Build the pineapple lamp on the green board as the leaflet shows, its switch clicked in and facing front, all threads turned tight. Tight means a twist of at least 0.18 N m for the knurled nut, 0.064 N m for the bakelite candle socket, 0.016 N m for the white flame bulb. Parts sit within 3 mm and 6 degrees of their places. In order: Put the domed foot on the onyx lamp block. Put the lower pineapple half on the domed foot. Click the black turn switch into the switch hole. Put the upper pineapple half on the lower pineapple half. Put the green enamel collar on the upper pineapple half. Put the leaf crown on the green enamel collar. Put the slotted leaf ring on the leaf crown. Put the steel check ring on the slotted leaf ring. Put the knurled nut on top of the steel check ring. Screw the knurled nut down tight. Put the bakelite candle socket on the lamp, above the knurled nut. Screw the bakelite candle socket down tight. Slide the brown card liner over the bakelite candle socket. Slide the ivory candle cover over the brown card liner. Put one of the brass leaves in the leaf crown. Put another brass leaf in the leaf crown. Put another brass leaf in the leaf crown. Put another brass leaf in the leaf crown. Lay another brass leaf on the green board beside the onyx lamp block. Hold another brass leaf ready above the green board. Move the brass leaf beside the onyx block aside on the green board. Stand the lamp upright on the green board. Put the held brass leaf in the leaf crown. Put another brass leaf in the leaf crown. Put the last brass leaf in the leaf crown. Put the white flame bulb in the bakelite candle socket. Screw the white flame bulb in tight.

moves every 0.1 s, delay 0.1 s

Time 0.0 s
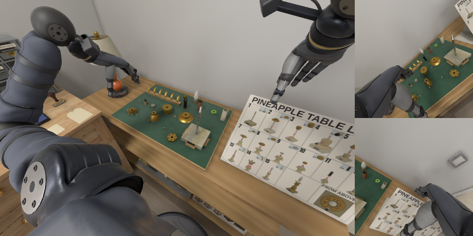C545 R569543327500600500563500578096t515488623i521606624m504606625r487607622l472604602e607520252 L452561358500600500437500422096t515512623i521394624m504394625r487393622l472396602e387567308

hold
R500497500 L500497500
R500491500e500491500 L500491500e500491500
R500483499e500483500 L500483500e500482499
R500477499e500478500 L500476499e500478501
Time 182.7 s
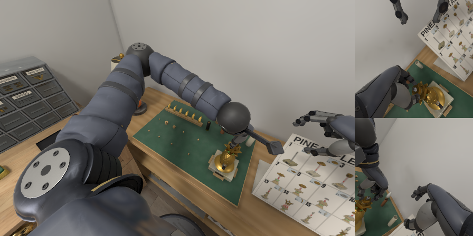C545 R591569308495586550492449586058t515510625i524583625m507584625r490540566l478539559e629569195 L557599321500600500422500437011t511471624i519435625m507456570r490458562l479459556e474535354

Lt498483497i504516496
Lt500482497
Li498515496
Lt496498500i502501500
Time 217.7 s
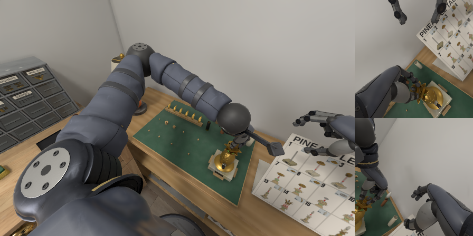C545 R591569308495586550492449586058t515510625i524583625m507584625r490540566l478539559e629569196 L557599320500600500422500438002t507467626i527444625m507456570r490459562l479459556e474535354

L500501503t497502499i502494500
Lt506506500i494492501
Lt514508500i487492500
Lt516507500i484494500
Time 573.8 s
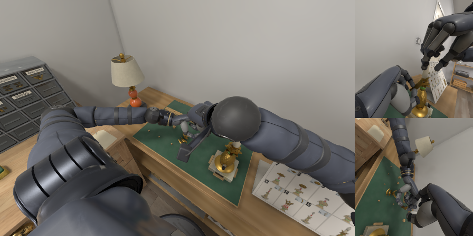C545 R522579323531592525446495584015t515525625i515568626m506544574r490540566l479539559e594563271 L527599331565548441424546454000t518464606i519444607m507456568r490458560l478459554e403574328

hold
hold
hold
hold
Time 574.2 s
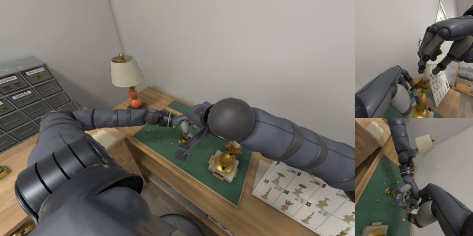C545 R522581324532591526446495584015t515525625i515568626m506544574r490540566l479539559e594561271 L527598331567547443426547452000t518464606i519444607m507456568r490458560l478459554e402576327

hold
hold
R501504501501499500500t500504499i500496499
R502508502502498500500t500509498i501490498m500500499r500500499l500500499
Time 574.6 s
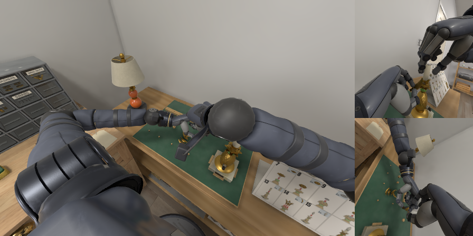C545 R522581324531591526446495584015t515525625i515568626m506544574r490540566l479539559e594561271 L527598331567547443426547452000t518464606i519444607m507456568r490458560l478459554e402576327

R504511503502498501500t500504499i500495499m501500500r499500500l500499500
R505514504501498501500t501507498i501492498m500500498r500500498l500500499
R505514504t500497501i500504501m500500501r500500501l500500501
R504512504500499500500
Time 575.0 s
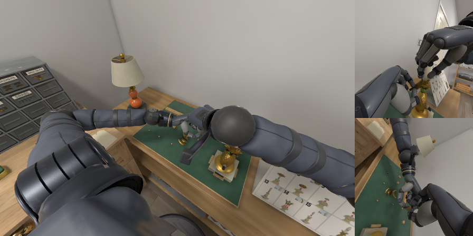C545 R523585326530591529444493582005t515532623i516561624m507544573r490540565l479539559e597564269 L527598331567547443426547452000t518464606i519444607m507456568r490458560l478459554e402576327

R503510503i499505501
R502507502
hold
hold
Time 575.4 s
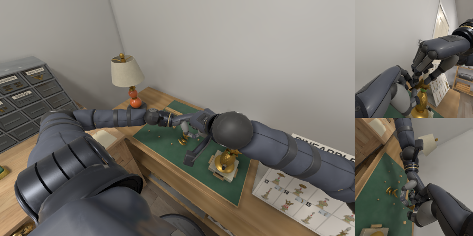C545 R525590327530591529443493582010t515529624i515564625m506544574r490540566l479539560e598567267 L527598331567547443426547452000t518464606i519444607m507456568r490458560l478459554e402576326

hold
Rt500505500i500496500
hold
Rt500505500i500496500
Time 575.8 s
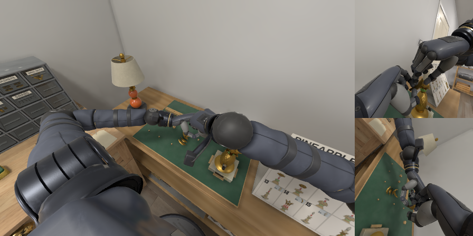C545 R525590327530591529443493582009t515529624i515564625m506544574r490540566l479539560e598567267 L527598331567547443426547452000t518464606i519444607m507456568r490458560l478459554e402576327

Rt500504500i501496500
Rt500504500i501496500
Rt500504500i501496500
Rt500504500i500496500
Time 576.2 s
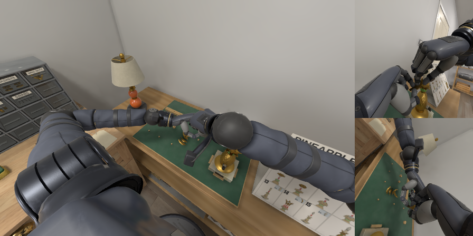C545 R525590327530591529443493582000t515536624i516558625m506544574r490540566l479539560e598567267 L527598331567547443426547452000t518464606i519444607m507456568r490458560l478459554e402576327

Rt500504500i500496500
Rt500505500
Rt500502499m500500499r500500499l500500499 L500500500
Rm500500498r500500498
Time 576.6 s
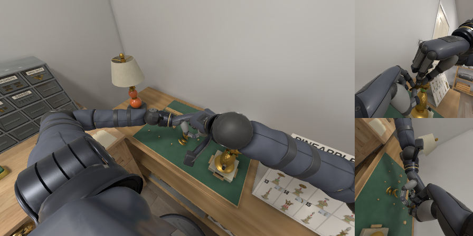C545 R525590327530591529443493582000t515539625i516555626m506544574r490540566l479539560e598567267 L527598331567547443426547452000t518464606i519444608m507456568r490458560l478459554e402576327

Rl500500498
Rm500500498
hold
hold
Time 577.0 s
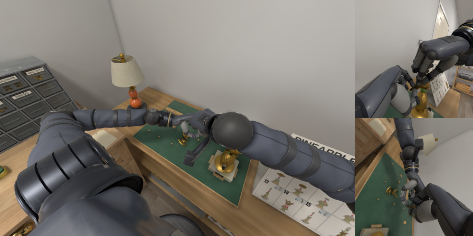C545 R525590327530591529443493582000t515539624i516555626m506544572r490540564l478539558e598567267 L527598331567547443426547452000t518464606i519444608m507456568r490458560l478459554e402576327

Li500501500
Lt500499500i500501500
Lt500502500i500498500
Lt500504501i500497500
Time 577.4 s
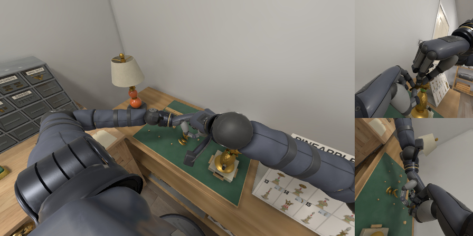C545 R525590327530591529443493582000t515538624i516555626m506544572r490540564l478539558e598567267 L527598331567547443426547452000t518464606i519444608m507456568r490458560l478459554e402576327

Lt500505500i499495499
Lt500507500i499491500m500500502r500500502l500500501
Lt500506501l501501503
Lt499504500m500501505l501502503
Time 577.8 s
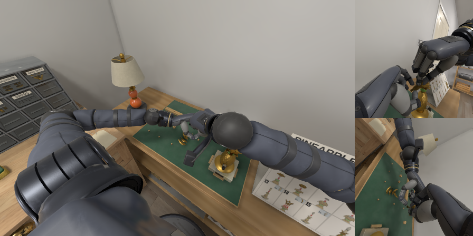C545 R525590327530591529443493582000t515538624i516555626m506544572r490540564l478539558e598567267 L527598331567547443426547452009t518471606i518436608m507456569r490458561l478460555e402576326

Lr500500502l501501503
Lm500500503l500500502
Lm500500502r500500502
Ll500500501
Lr500501501
Lr500501501
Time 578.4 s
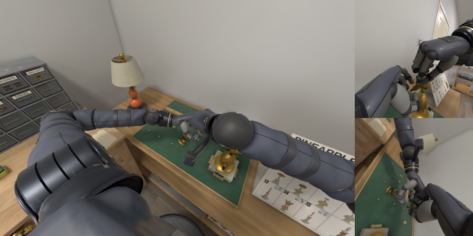C545 R525590327530591529443493582000t515538624i516555626m506544572r490540564l478539558e598567267 L527598331567547443426547452013t517473606i518433608m506457574r490459565l479461559e402576327

Lr500501501
R502501498
R505503495500499500500 Lr500500501
R507505493500497500500
R507505492499495499500
R506504491499493499500
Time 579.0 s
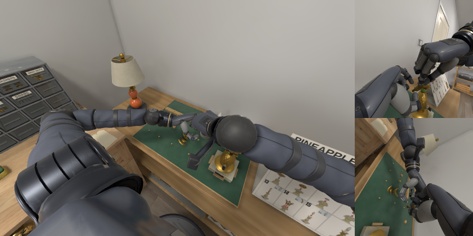C545 R527591325529591529441493581000t515538624i516555626m506544572r490540564l478539558e600568265 L527598331567547443426547452013t517473606i518433608m506457574r490460566l479461559e402576326

R506504490498490499500
R505503490498487498500
R504502490498484497500
R503502489497483497500
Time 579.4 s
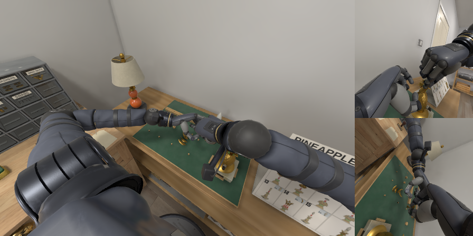C545 R529593321527591531430496571000t515538624i516555626m506544572r490540564l478539558e605569260 L527598331567547443426547452013t517473606i518433608m506457574r490460566l479461559e402576326

R503502490497482497500
R502502491497482496500
R502502491497482496500
R501502491498482496500
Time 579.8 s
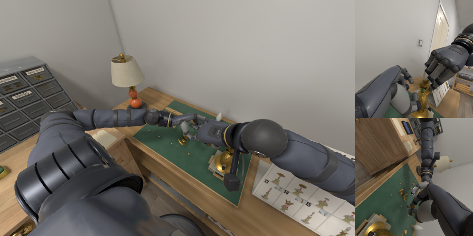C545 R530594317523591535414503550000t515538624i516555626m506544572r490540564l478539558e609567256 L527598331567547443426547452013t517473606i518433608m506457574r490460566l479461559e402576327

R502501492498482495500
R502502492498483495500
R502502492499483495500
R502503491500482495500
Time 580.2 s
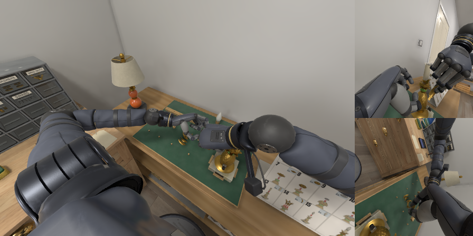C545 R530594314520590538404511525000t515538624i516555626m506544572r490540564l478539558e611565254 L527598331567547443426547452013t517473606i518433608m506457574r490460566l479461559e402576327

R503503491500482494500
R503503491500483494500
R503503491500483494500
R504504491501482494500
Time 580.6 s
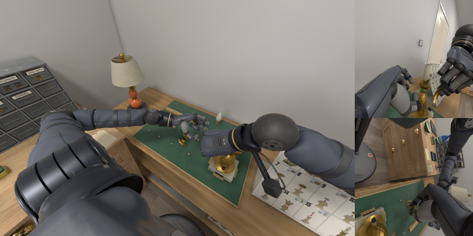C545 R531596310517589543402519499000t515538624i516555626m506544572r490540564l478539558e613564253 L527598331567547443426547452013t517473606i518433608m506457574r490460566l479461559e402576327

R505504491501482494500
R505504491501483494500
R505504492501483494500
R506504492502483494500
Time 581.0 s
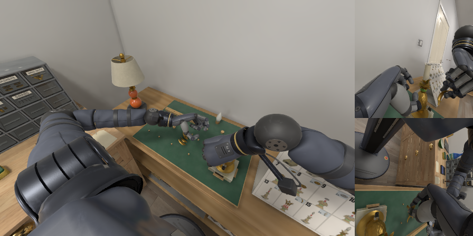C545 R533597306513587549408528474000t515538624i516555626m506544572r490540564l478539558e613563252 L527598331567547443426547452013t517473606i518433608m506457574r490460566l479461559e402576327

R507503492502483494500
R507503492502483494500
R507503493502483493500e503494498
R508502493502483493500e503491498
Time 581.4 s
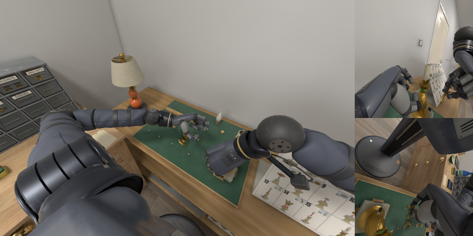C545 R536599303507584554420537452000t515538624i516555626m506544572r490540564l478539558e615563251 L527598331567547443426547452013t517473606i518433608m506457574r490460566l479461559e402576327

R509501494502483493500e501494499
R509500495502483493500e500495500
R510498496501483493500
R511496497501484492500
